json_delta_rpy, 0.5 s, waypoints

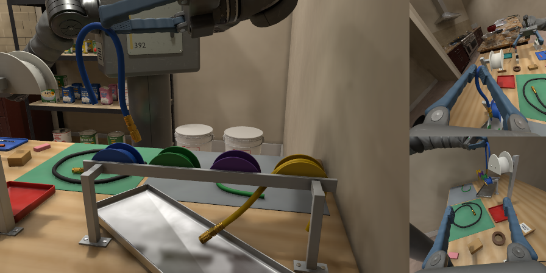R 259 -441 1060, 73 64 -22, 66 -75 1, 124. L 613 -228 1195, -24 -96 -15, -81 28 -52, 7. Camera 1157 -329 1191, -86 40 -32, 43 90 0

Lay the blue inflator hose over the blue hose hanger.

{"left": {"position": {"x": -4.7, "y": -13.4, "z": -116.7}, "rotation": {"roll": 4.9, "pitch": 0.4, "yaw": -0.6}, "grip": 0.00}}
